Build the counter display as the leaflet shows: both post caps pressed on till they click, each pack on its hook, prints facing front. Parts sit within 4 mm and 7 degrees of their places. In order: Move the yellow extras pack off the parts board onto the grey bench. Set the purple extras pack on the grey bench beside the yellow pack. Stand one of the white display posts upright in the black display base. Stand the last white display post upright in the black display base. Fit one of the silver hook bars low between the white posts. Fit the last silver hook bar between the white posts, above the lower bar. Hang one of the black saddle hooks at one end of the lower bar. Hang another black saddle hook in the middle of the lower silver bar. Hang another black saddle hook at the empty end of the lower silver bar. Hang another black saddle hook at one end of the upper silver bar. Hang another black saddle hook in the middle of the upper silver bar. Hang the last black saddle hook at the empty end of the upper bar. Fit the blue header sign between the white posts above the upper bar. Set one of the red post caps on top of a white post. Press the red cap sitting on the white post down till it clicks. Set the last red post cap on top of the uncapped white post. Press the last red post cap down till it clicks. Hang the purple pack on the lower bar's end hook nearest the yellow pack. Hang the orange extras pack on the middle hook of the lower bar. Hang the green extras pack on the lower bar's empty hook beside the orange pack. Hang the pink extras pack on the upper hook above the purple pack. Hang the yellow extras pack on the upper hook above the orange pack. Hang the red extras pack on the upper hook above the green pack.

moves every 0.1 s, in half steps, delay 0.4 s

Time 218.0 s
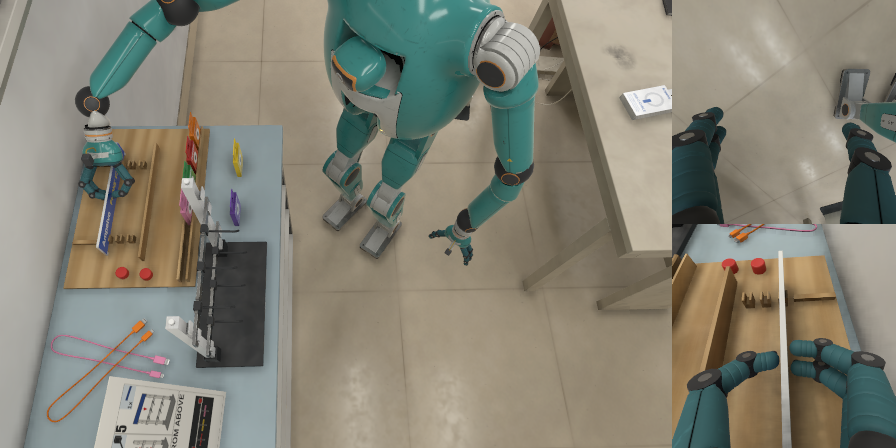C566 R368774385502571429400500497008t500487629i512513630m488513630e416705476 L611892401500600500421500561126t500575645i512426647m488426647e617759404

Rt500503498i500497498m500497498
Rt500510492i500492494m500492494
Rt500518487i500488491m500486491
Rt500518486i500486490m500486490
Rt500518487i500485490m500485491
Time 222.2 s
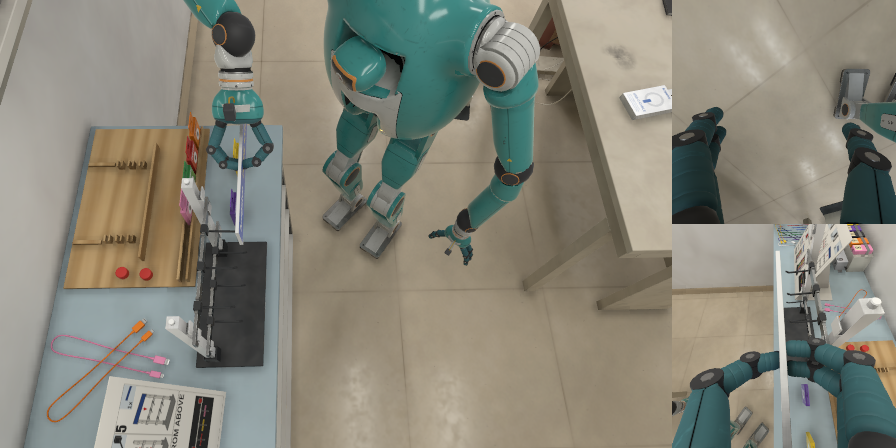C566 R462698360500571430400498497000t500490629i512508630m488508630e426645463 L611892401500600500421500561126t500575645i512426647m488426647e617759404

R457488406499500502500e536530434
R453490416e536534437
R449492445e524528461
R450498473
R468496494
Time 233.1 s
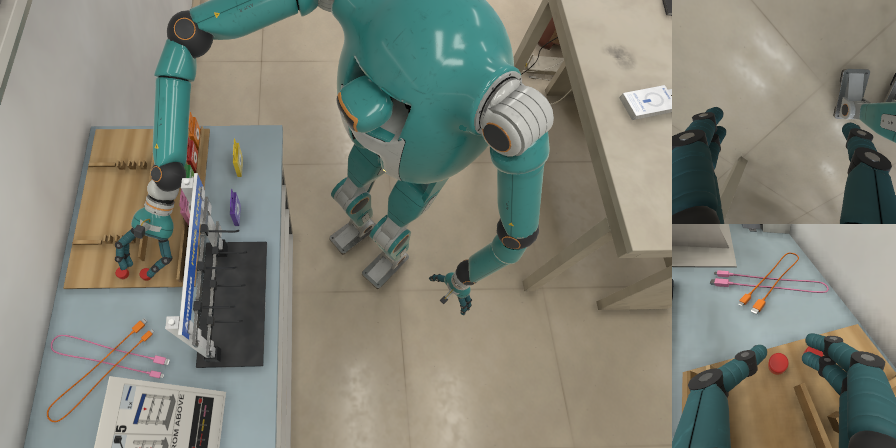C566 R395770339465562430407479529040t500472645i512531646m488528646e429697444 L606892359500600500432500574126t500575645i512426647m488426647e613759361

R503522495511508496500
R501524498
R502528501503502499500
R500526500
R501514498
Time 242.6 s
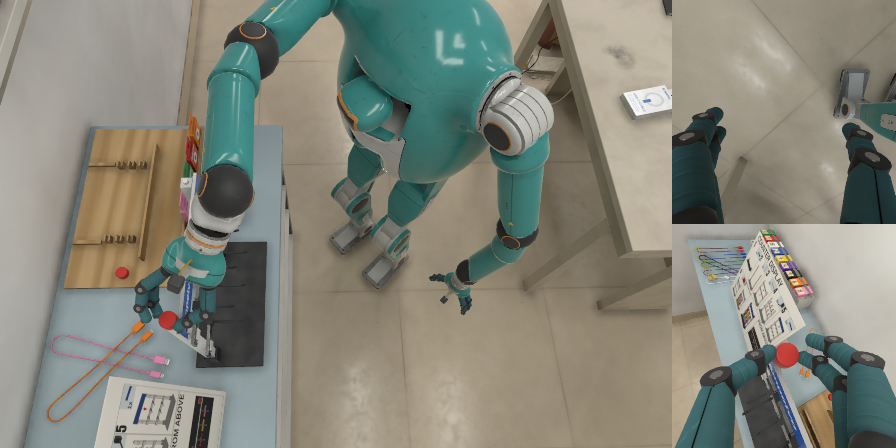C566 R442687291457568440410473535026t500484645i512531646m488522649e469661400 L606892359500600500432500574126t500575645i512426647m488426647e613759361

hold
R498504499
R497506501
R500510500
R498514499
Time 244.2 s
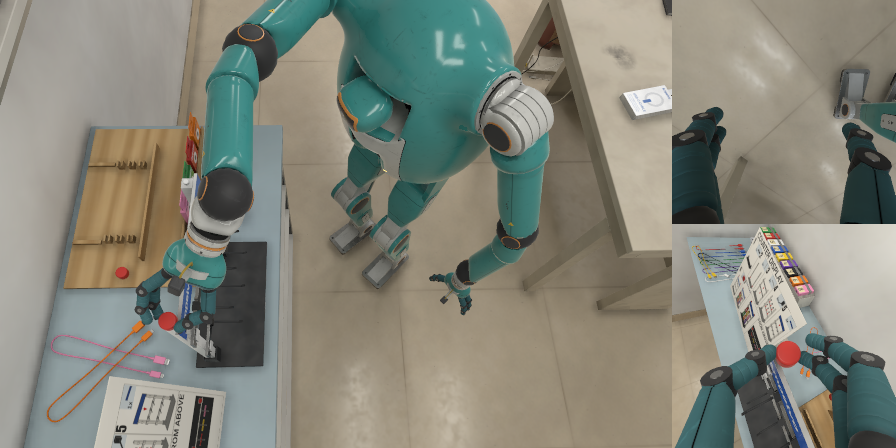C566 R442689291457568441410473535026t500483645i512531646m488522649e468662400 L606892359500600500432500574126t500575645i512426647m488426647e613759361

Rt500493501m500503499
Rt500495501
Rm500502499
hold
Rm500500499
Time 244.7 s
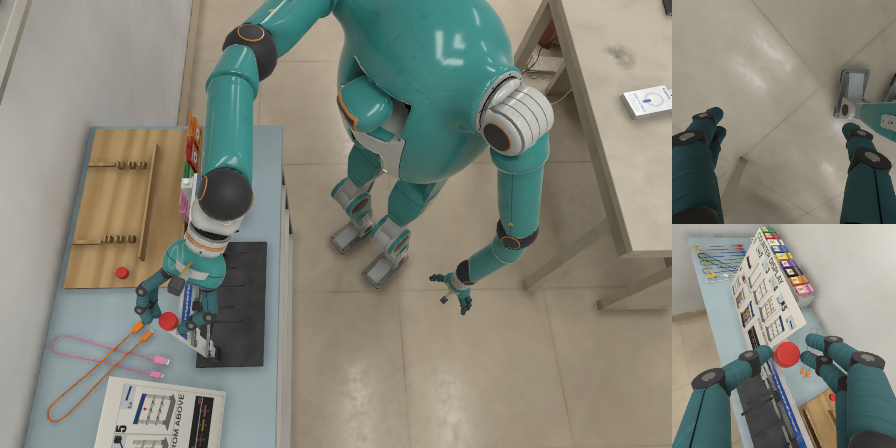C566 R442689291457568441410473535036t500476644i512531646m488527648e468662400 L606892359500600500432500574126t500575645i512426647m488426647e613759361

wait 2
R500482500
R497464501
R487466509
R474484516
R469498518
R472508515e469498518
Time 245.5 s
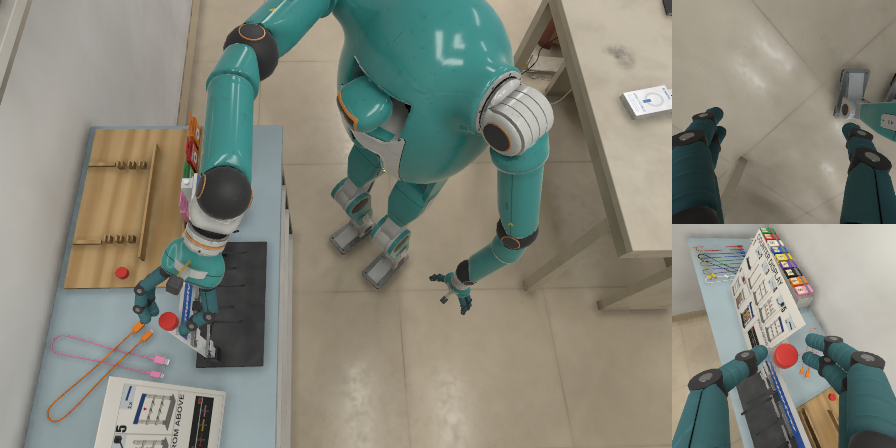C566 R441685291457568441410473535039t500473645i512531646m488528647e470660399 L606892359500600500432500574126t500575645i512426647m488426647e613759361

R487518509e478502513
R496524503t500499501e486508506
R500532500t500497502
R498540499
R496538498t500492503
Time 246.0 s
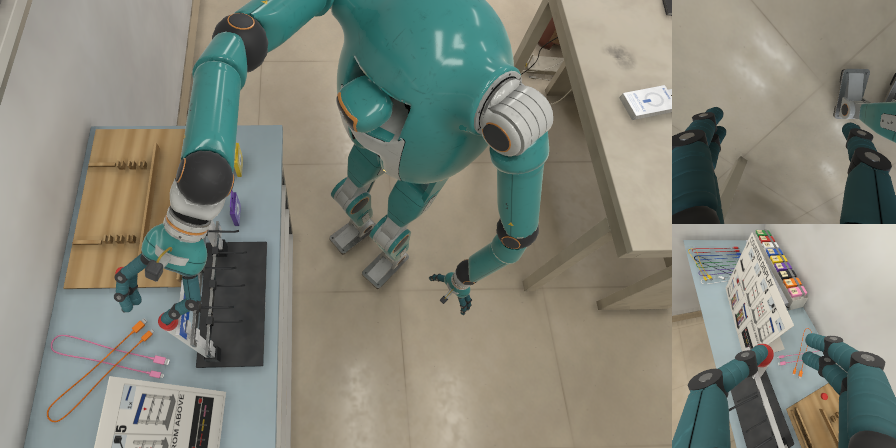C566 R435684295457567440410473535038t500475644i512531646m488528647e463659403 L607892359500600500432500574126t500575645i512426647m488426647e613759361

R494534499t500489503
R492522498t500490503
R494508499
R496496498t500490503
R496486498t500489503
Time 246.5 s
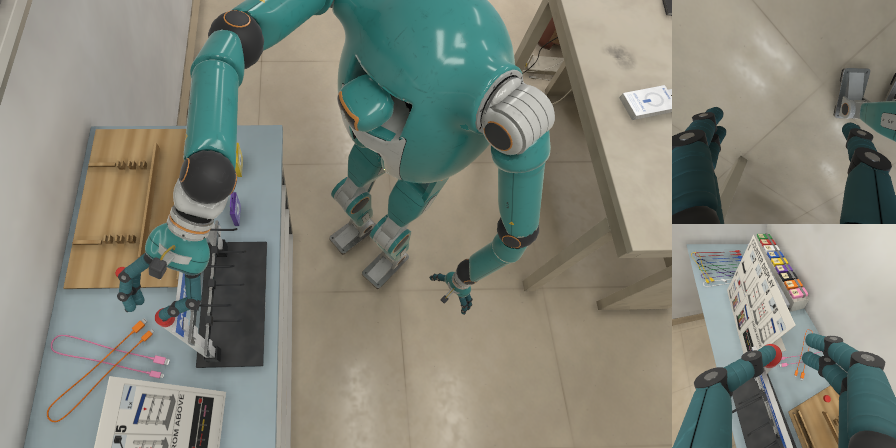C566 R436685295457566439410474535030t500483642i512531646m488528647e461660404 L607892360500600500432500574126t500575645i512426647m488426647e613759361

R500488500t500490503
Rt500492502
Rt500499501
Rt500503500
Rt500505499
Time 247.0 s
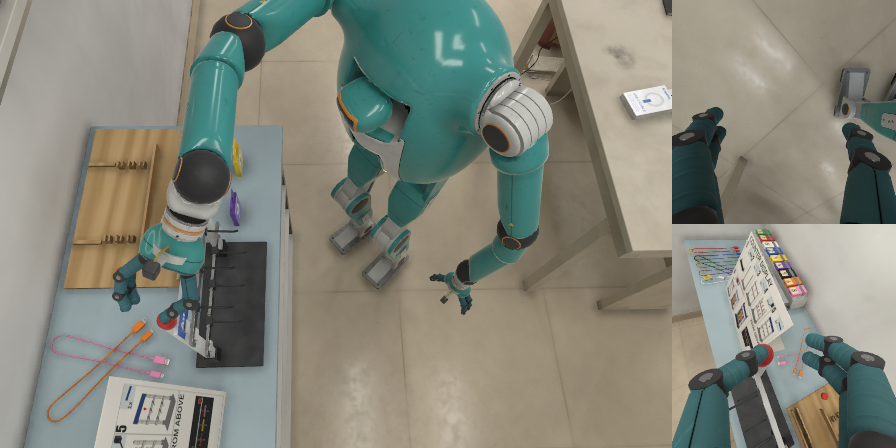C566 R435683295457568441410474535041t500471646i512531646m488528647e463659403 L606892359500600500432500574126t500575645i512426647m488426647e613759361

hold
hold
R498504499
hold
hold
hold
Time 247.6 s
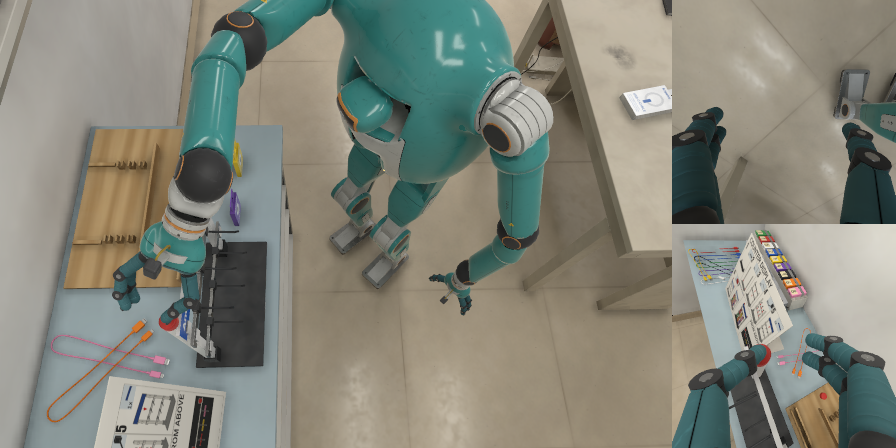C566 R435682295457568441410473535040t500472646i512531646m488528647e464658403 L606892359500600500432500574126t500575645i512426647m488426647e613759361

R520492501
R542484501
R572486503
R591498510
R584512534e476480526
R564524559498500499500
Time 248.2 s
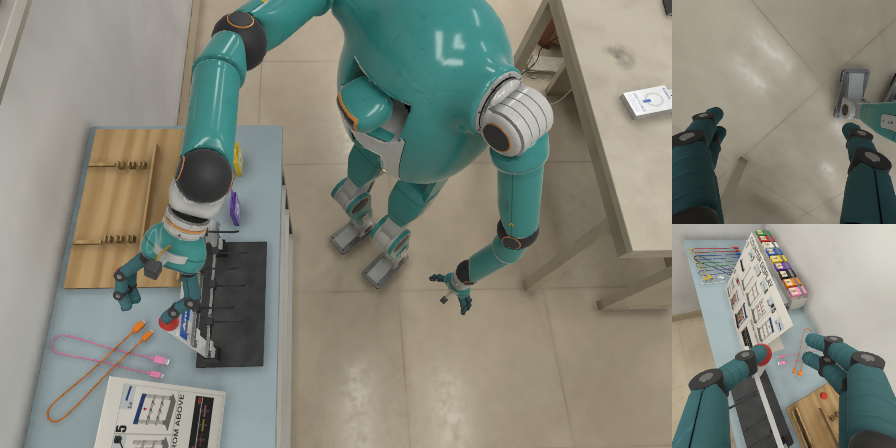C566 R438681295457568441410473535040t500472646i512531646m488528647e464657403 L606892359500600500432500574126t500575645i512426647m488426647e613759361

R552534578
R546538586
R544540590499500497500e451496547
R541542592498502499500e459496544
R528544595e459502544
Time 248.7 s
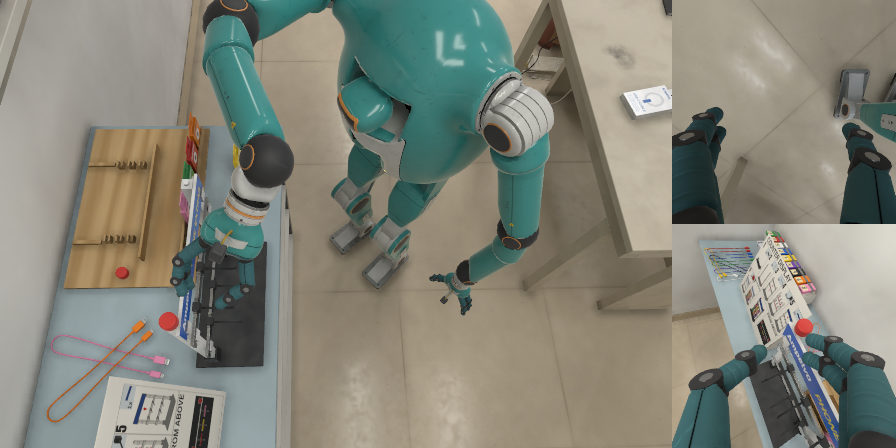C566 R459684305457567440410474535040t500472646i512531646m488528647e456653411 L606892359500600500432500574126t500575645i512426647m488426647e613759361

R512544596e457508550
R494546596501500498500e453514557
R478544596498500499500e450516569
R465548595
R462546593501502498500e448546577
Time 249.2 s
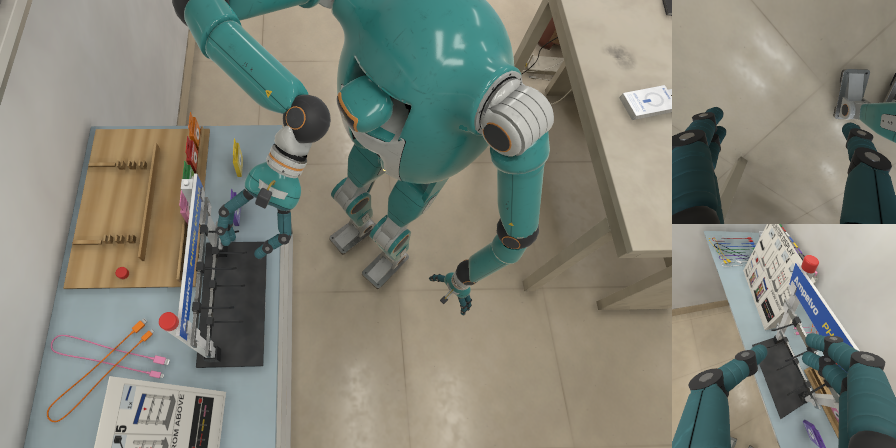C566 R469695330457566439410474536040t500472646i512531646m488528647e443654424 L606892359500600500432500574126t500575645i512426647m488426647e613759361

R461544590e450574580
R458546591500502500500e454592586
R455546589e461594599
R448550581498500499500e473582610
R432548555e487564610
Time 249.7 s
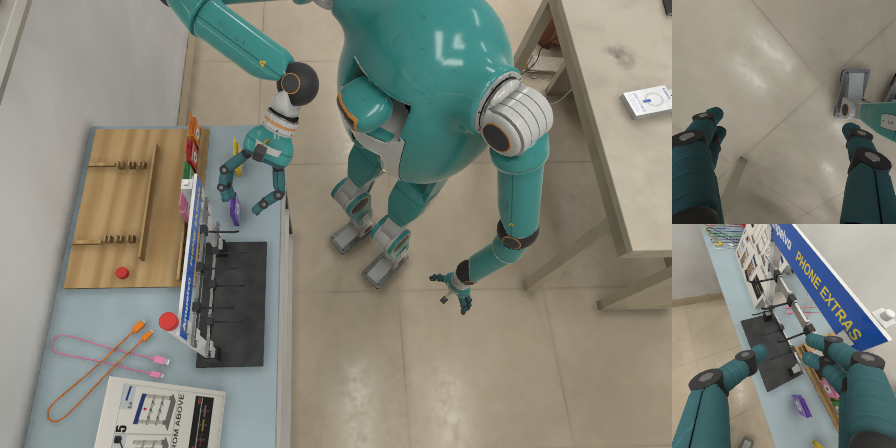C566 R462707356457566438410476536040t500472646i512531646m488528647e429665444 L606892359500600500432500574126t500575645i512426647m488426647e613759361

R417552527497502501500
R408548496
R406542473
R406540459498500499500
R408540456e501516498
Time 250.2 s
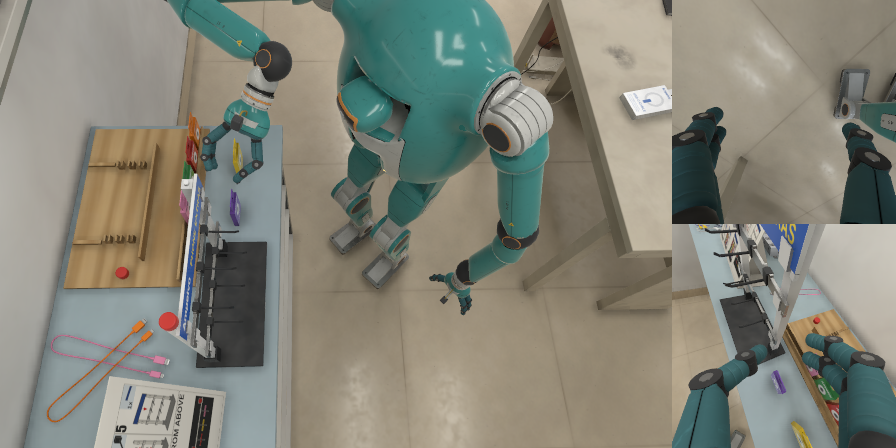C566 R446720376457565437410477537040t500472646i512531646m488528647e423684472 L606892359500600500432500574126t500575645i512426647m488426647e614759361

R413544456e501516485
R414546452497500501500e501522476
R418550449e502528465
R421550444498500499500e502530456
R424552441496500498500e507532447
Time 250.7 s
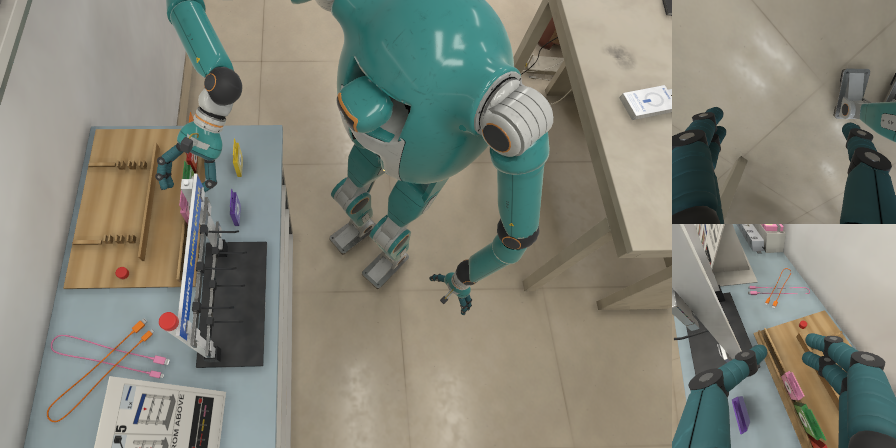C566 R421731367457564436410477538040t500472646i512531646m488528647e424690475 L606892359500600500432500574126t500575645i512426647m488426647e613759361

R426554442e509530442
R428552443497502501500e513528435
R431558442497502501500e517530428
R440566450e520532429
R455576461e525538437
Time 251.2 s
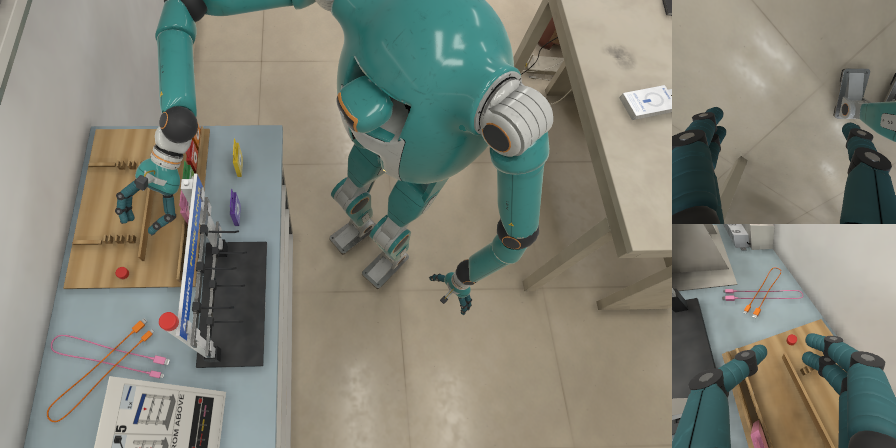C566 R399745353457563435410479539040t500472646i512531646m488528647e425697463 L606892359500600500432500574126t500575645i512426647m488426647e613759361

R476574477e526540453
R492566489e522536471
R500544496e515524483
hold
hold
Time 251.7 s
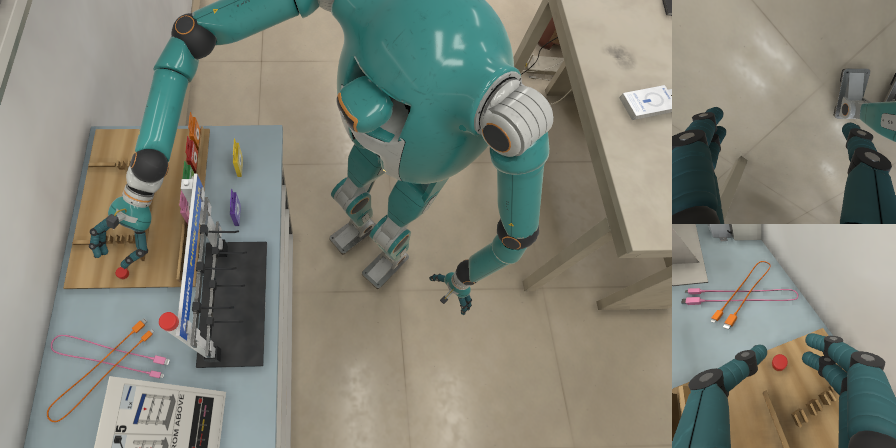C566 R382763340456562435411479539040t500472646i512531646m488528647e430707446 L606892359500600500432500574126t500575645i512426647m488426647e613759361

hold
R500502500
hold
hold
hold
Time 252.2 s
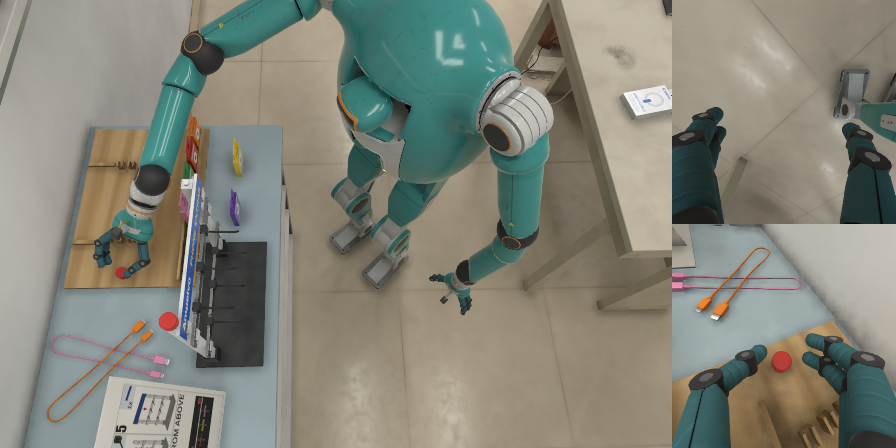C566 R382770340456562435411479540040t500472646i512531646m488528647e432710444 L606892359500600500432500574126t500575645i512426647m488426647e613759361

hold
hold
R501498498
hold
R500498500
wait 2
R498516499
R496530500498500499500
R498536499
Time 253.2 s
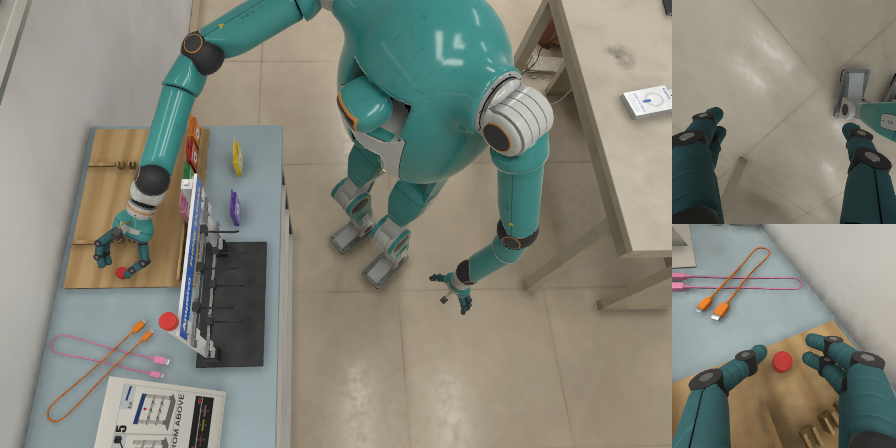C566 R382770339456562435411479540040t500472646i512531646m488528647e432709444 L606892359500600500432500574126t500575645i512426647m488426647e613759361

R498530499
R500518500
R500506500
hold
hold
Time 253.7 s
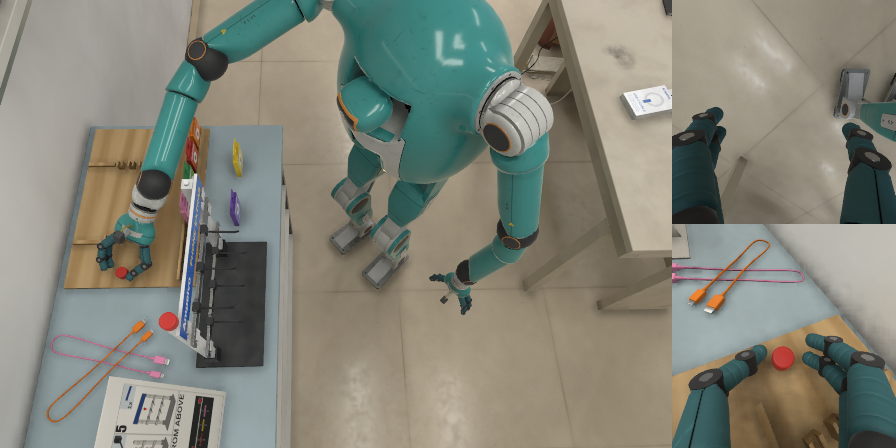C566 R381777339457562434411480540040t500472646i512531646m488528647e435713441 L606892359500600500432500574126t500575645i512426647m488426647e613759361

Rt500505500m500497501
hold
Rt500505500
Rt500505500m500496500
Rt500505500m500496500
Rt500505500m500496500
Rt500503500m500496500
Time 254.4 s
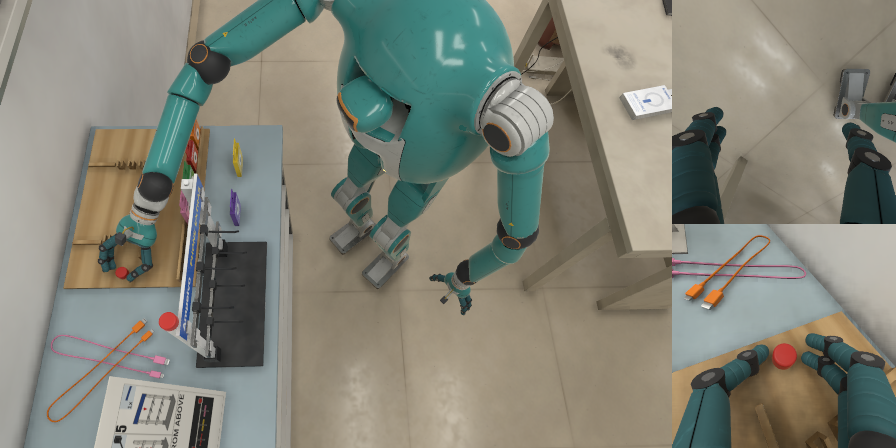C566 R381778339457561434411479540035t500476646i512531646m488526648e435714441 L606892359500600500432500574126t500575645i512426647m488426647e613759361

Rm500495500
Rt500503499m500495499
Rt500504499
Rt500505498
Rt500505498
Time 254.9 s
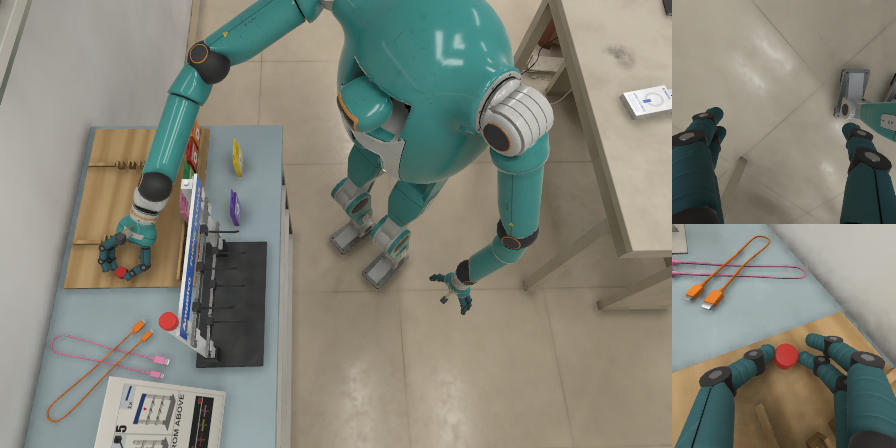C566 R381777339457561434411479540028t500482646i512531646m488522648e435714441 L606892359500600500432500574126t500575645i512426647m488426647e613759361

R500496500t500506498
R500478500t500505498
R500454500
R504428502e476460526
R510416507e472450533
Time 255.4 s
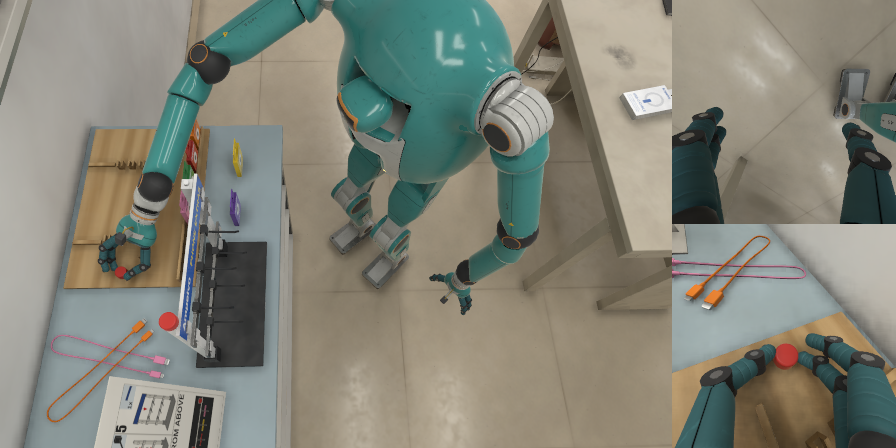C566 R381777339457562434411479540027t500483645i512531646m488522648e435714441 L606892359500600500432500574126t500575645i512426647m488426647e613759361

R528414521e469454552
R547420535e473462567
R558426545e478466570
R561426547e483464565
R566434547500498500500e487466561
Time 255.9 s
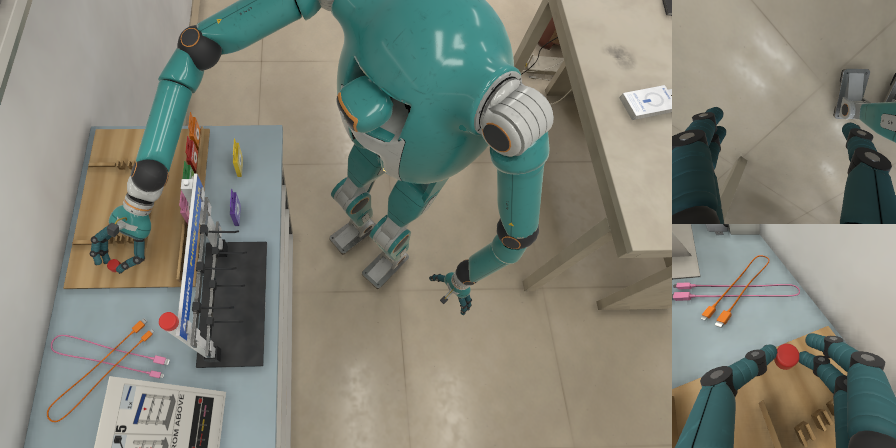C566 R383761340456561434411479540026t500484645i512531646m488523648e428704450 L606892359500600500432500574126t500575645i512426647m488426647e613759361

R566436547e491466554
R566430547e493462548
R565434544e495460540
R565432540
R568428534501498498500
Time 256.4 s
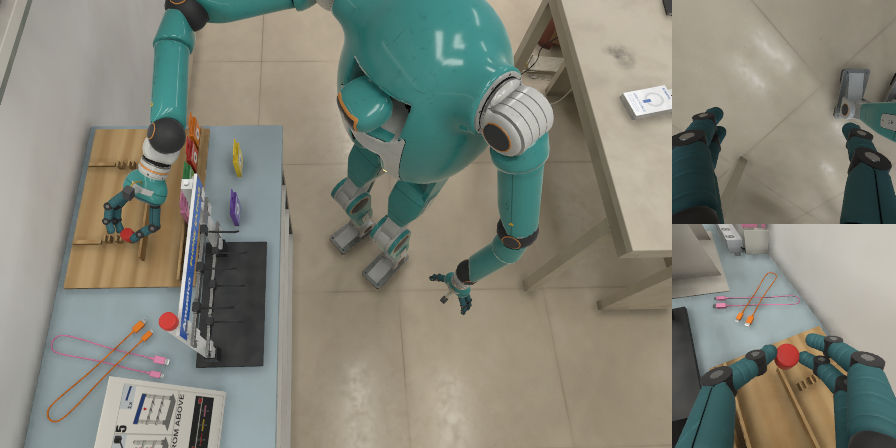C566 R399741353456561434411479539026t500484645i512531646m488523648e424694468 L606892359500600500432500574126t500575645i512426647m488426647e613759361

R570428531
R571426525
R572424521e500454496
R574424517500498500500e502452487
R574426513e502456479
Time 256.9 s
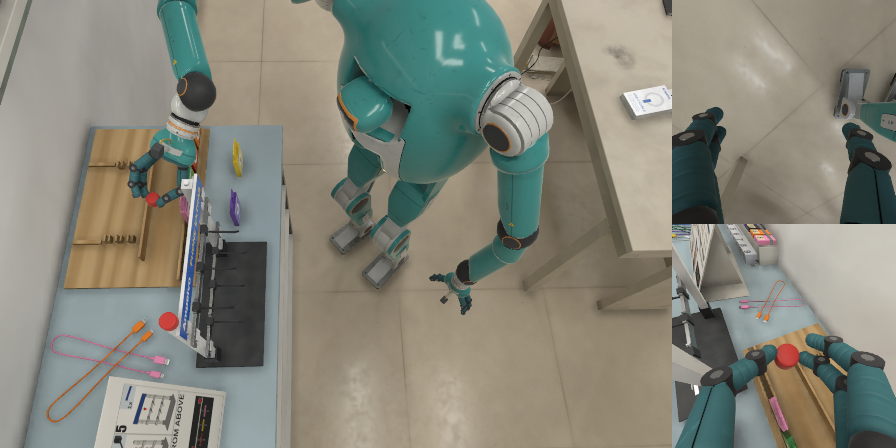C566 R417721365457561433410479539026t500484645i512531646m488523648e423684476 L606892359500600500432500574126t500575645i512426647m488426647e613759361

R574428508e504456466
R573426501
R570424491
R549430465501498498500
R525436438
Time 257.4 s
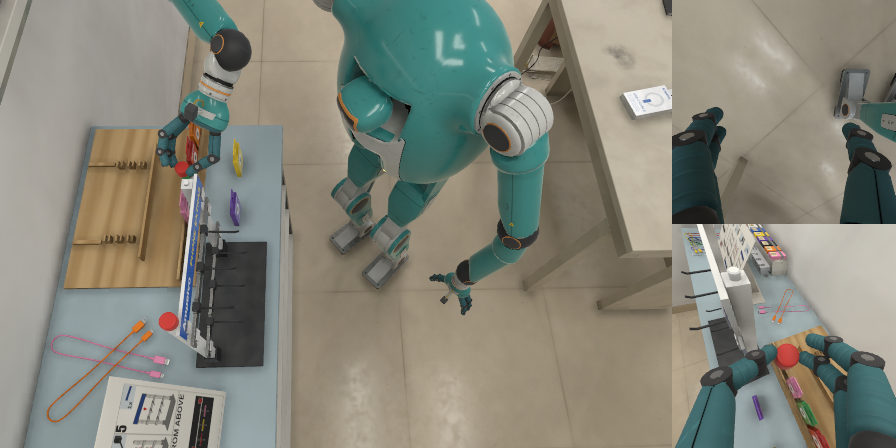C566 R437701370457561433410479538026t500484645i512531646m488523648e424672472 L607892359500600500432500574126t500575645i512426647m488426647e613759361

R491456428
R465474433e508492462
R447492458e501502494
R447504484
R465506498
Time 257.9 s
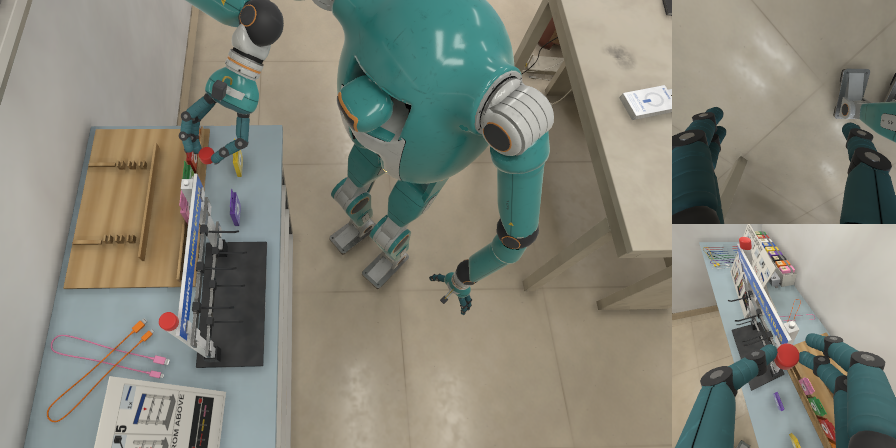C566 R450682361458561433409479537026t500484645i512531646m488523648e427663455 L606892359500600500432500574126t500575645i512426647m488426647e613759361

hold
hold
R500500500
hold
hold
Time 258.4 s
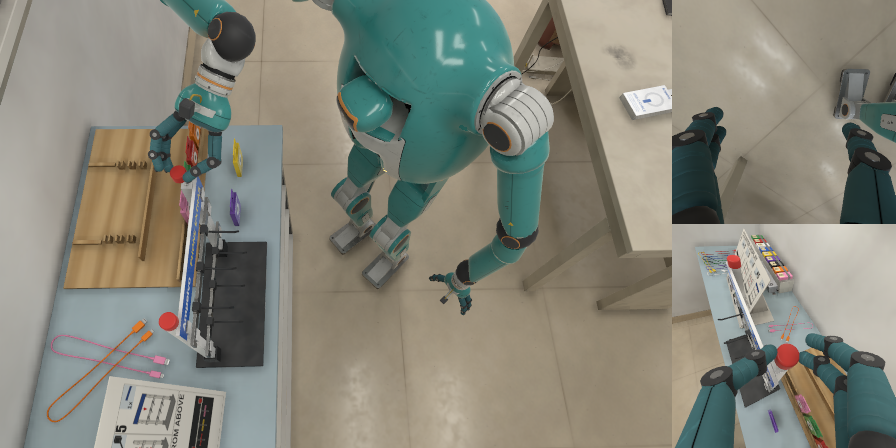C566 R439681354458562433409479537026t500484645i512531646m488523648e426664455 L606892359500600500432500574126t500575645i512426647m488426647e613759361

hold
hold
R504508500504500502500
R507516499506500505500
R508518497506500505500
R508516497506500505500
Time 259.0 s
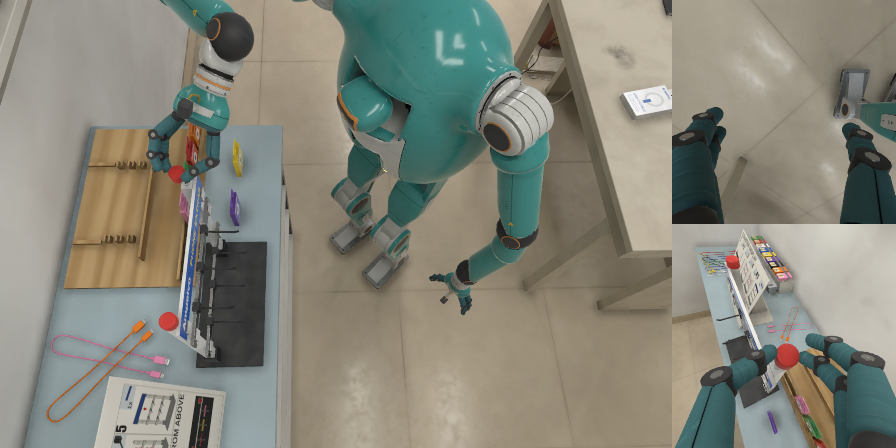C566 R439681353458561433410479537026t500484645i512531646m488523648e426664455 L606892359500600500432500574126t500575645i512426647m488426647e613759361

R505510498
R502504501
hold
R500500500
hold
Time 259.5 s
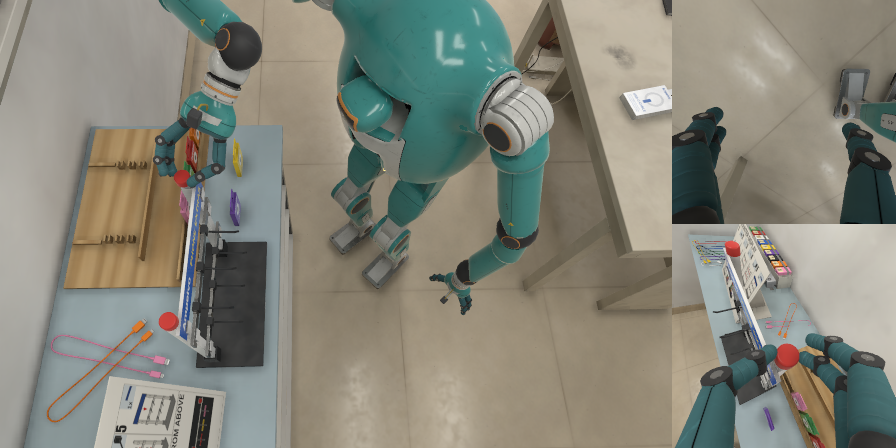C566 R441685353456563436410474536026t500484645i512531646m488523648e427664452 L606892359500600500432500574126t500575645i512426647m488426647e613759361

hold
R500500500
R500502500499500502500
R500506500
R500510500
R500512500
R500512500
hold
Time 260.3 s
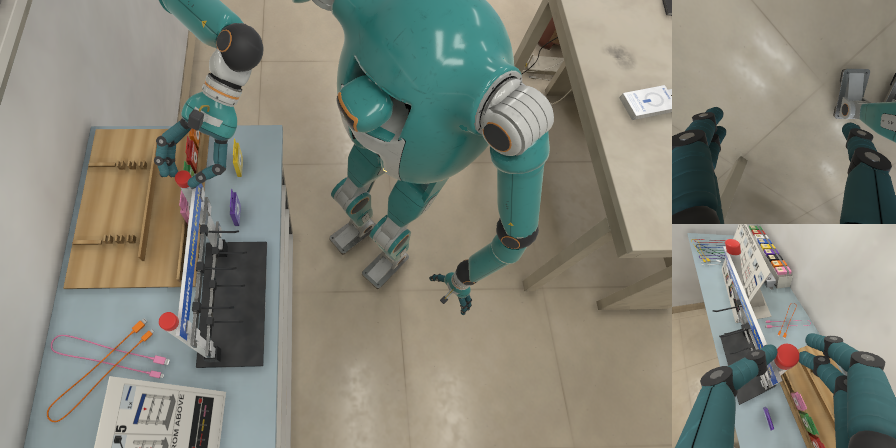C566 R441686353455562436411473536026t500484645i512531646m488523648e427665452 L606892359500600500432500574126t500575645i512426647m488426647e613759361

R500502500
hold
hold
hold
hold
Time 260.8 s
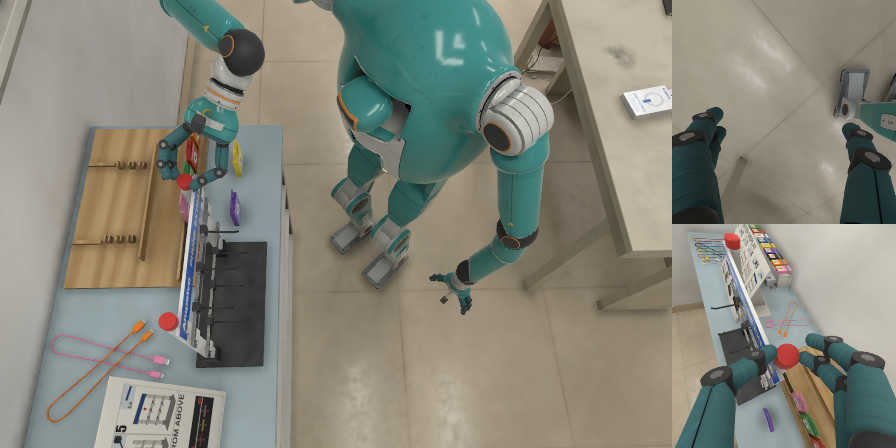C566 R441688353455562436411473536026t500484645i512531646m488523648e427666452 L606892359500600500432500574126t500575645i512426647m488426647e613759361

R500502500
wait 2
Rt500495499i500505500m500505500
Rt500496499
Rm500505500
Rt500493501m500505500
Rt500492501m500503499
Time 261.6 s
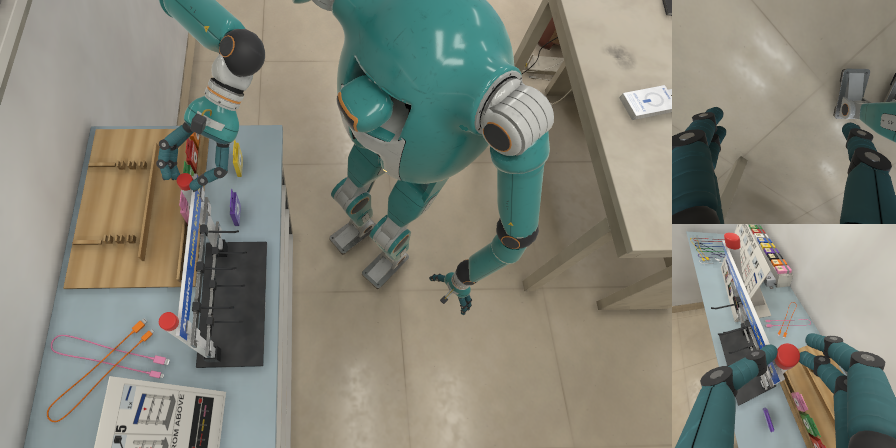C566 R441688353455562436411473536027t500484644i512532646m488524648e427666452 L606892359500600500432500574126t500575645i512426647m488426647e613759361

Rt500492502m500503499
Rt500492501m500503499
Rt500492500m500503499
R499500502t500493500m500504499
Rt500495500m500504499
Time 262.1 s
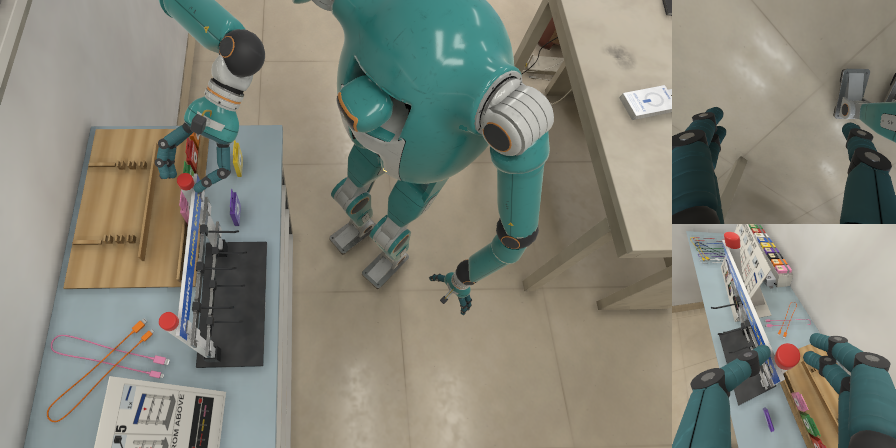C566 R441688353455562436411473536042t500474645i512536646m488530648e427666452 L606892359500600500432500574126t500575645i512426647m488426647e613759361

Rm500503500
hold
R500496500
R500478500
R496462503
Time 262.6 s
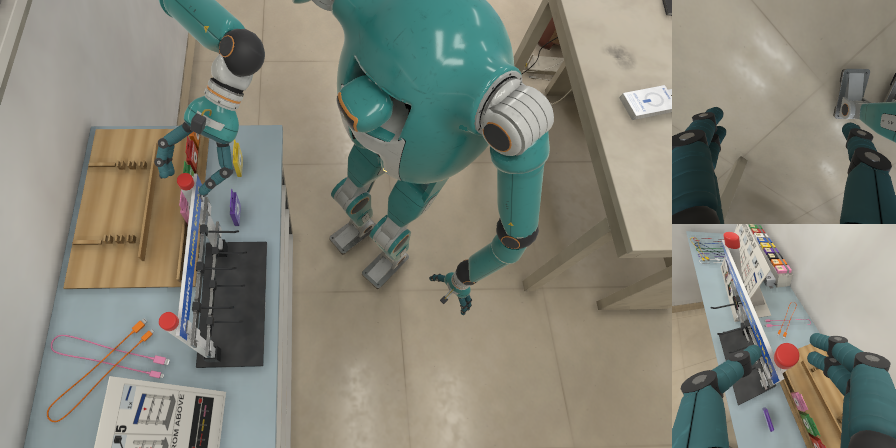C566 R441688353455562436411473536053t500465645i512536646m488535647e427666452 L606892359500600500432500574126t500575645i512426647m488426647e613759361

R481470511
R465488520e494492535
R461502523e493498541
R470508519
R484514510
R495526502
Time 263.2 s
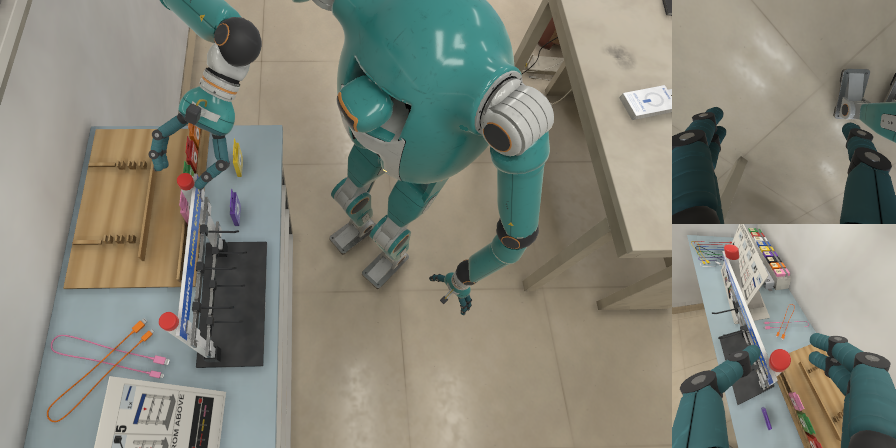C566 R438682355455562436411473536054t500465645i512536646m488536647e426663456 L606892359500600500432500574126t500575645i512426647m488426647e613759361

R499534502t500498501
R497542501504500500500t500495502
Rt500493502
Rt500489502
R493526501t500489502
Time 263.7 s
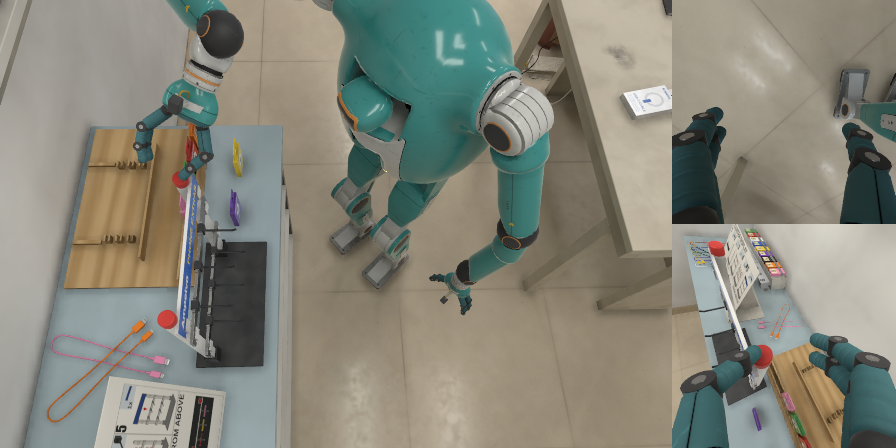C566 R433684358455561434411474536050t500468644i512536646m488536647e425665461 L606892359500600500432500574126t500575645i512426647m488426647e613759361

R492512503
R493500501t500489502
R496492500t500489502
R500492500t500491501
hold
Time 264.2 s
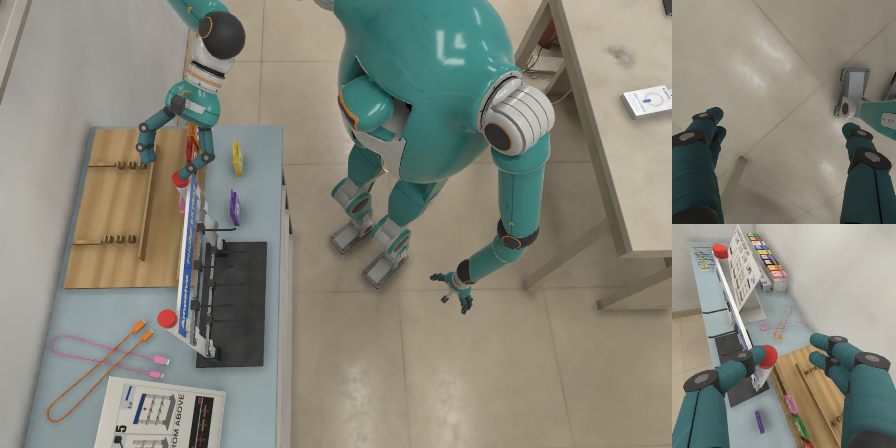C566 R434684358456561434410475536049t500470644i512536646m488536647e425666462 L607892360500600501432500574126t500575645i512426647m488426647e613759361

Rt500501500
Rt500505500
R501500498t500506500
R512492499
R525484499
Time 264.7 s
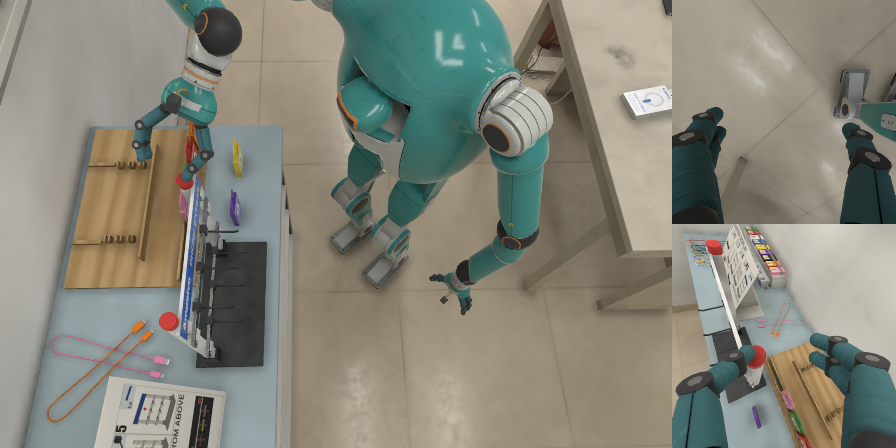C566 R433682358456562436411473536061t500458646i512536646m488536647e425664461 L606892359500600500432500574126t500575645i512426647m488426647e613759361

R549488500
R569494501
R572498500e512480463
R563498500e513480466
R538500501
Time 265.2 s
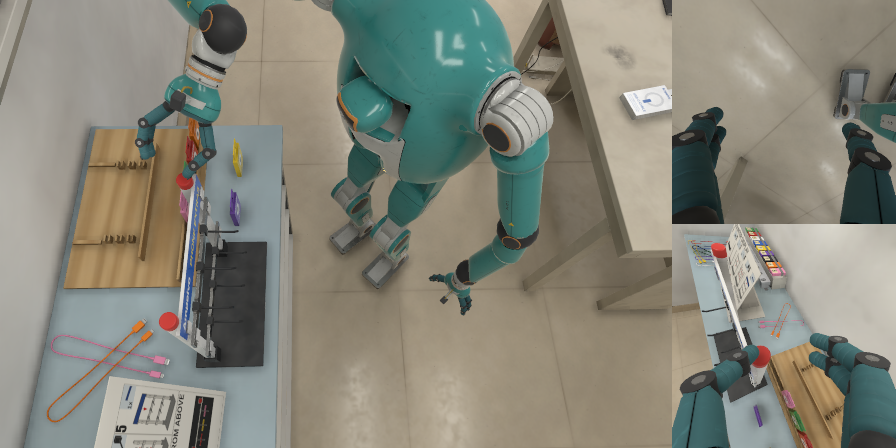C566 R437680358455562436411473536055t500464646i512536646m488536647e426662458 L606892359500600500432500574126t500575645i512426647m488426647e613759361

hold
hold
hold
hold
hold
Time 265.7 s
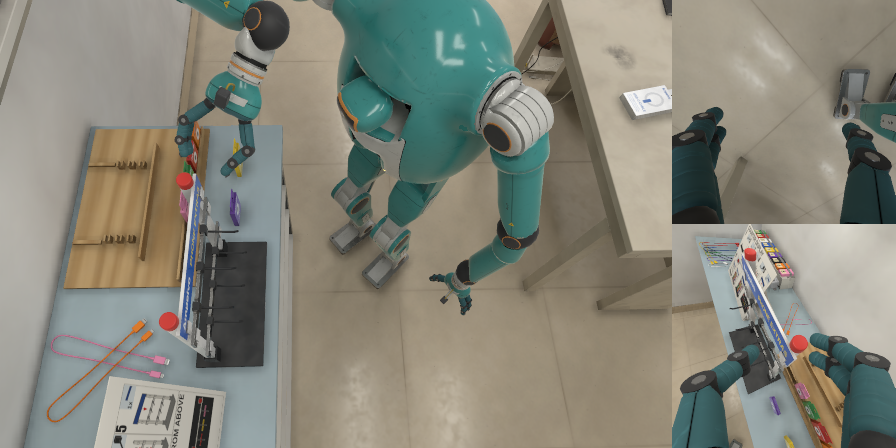C566 R452679359455562436411473536055t500464646i512536646m488536647e429659451 L606892359500600500432500574126t500575645i512426647m488426647e613759361

hold
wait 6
R488514510512490504500
R474528520525478508500
R462536530534470513500
R458542535537466515500
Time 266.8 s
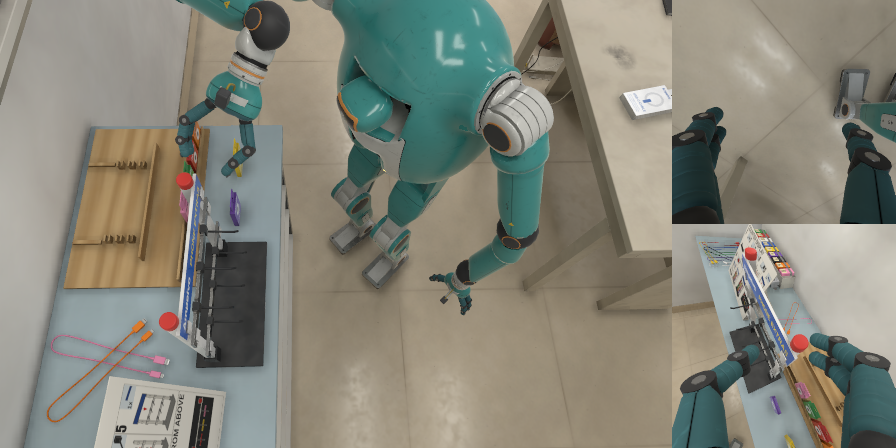C566 R451679359455562436411473536055t500464646i512536646m488536647e429659451 L606892359500600500432500574126t500575645i512426647m488426647e613759361

R458544535539464515500
R458544535540464514500
R458544535542464515500
R458546535541464516500
R458544535541464516500
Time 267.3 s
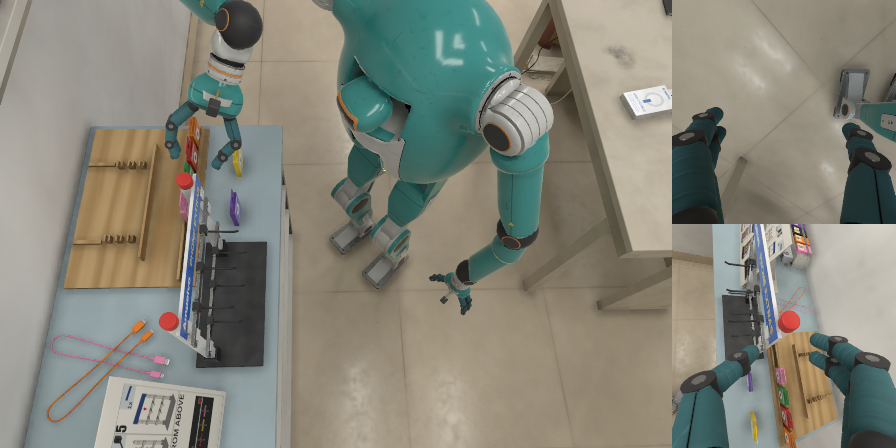C566 R442690367463576446410456500055t500464646i512536646m488536647e426661461 L606892359500600500432500574126t500575645i512426647m488426647e613759361

R458544535542464515500e499500511
R458544535542464515500e499498506
R460544534539464515500
R460546534541464516500
R459544533538464517500
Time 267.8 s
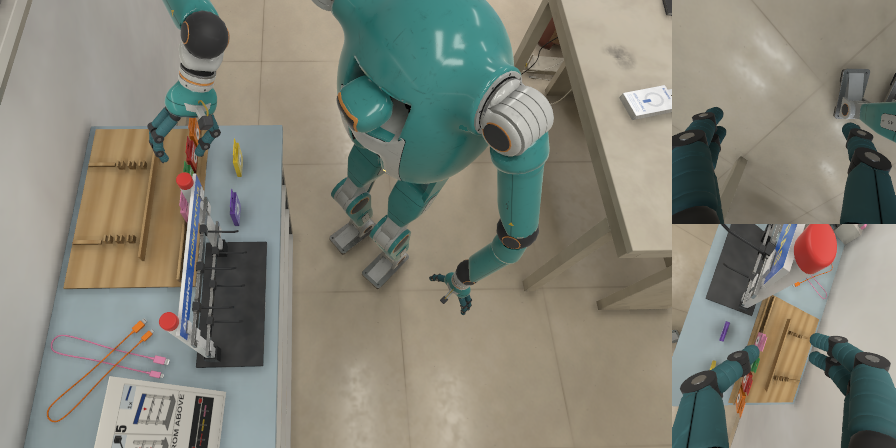C566 R430702377467588466425453453055t500464646i512536646m488536647e425663466 L606892359500600500432500574126t500575645i512426647m488426647e613759361

R458548535537464519500
R460550536536464523500
R460552534531462527500
R461552532528460530500
R461552532521462533500
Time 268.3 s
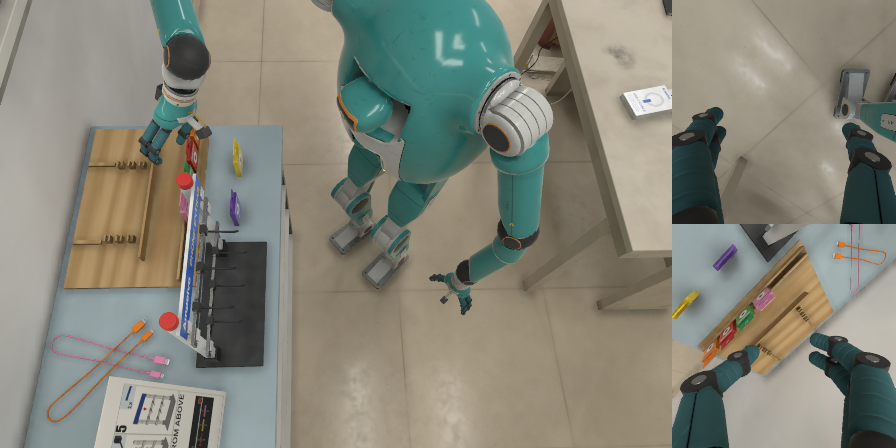C566 R419715387460591487454468417055t500464646i512536646m488536647e425665467 L606892359500600500432500574126t500575645i512426647m488426647e614759361

R462552530516464535500
R468546524511468530500
R475534519508474524500
R488518510503484513500
R498506504500494504500e502496505
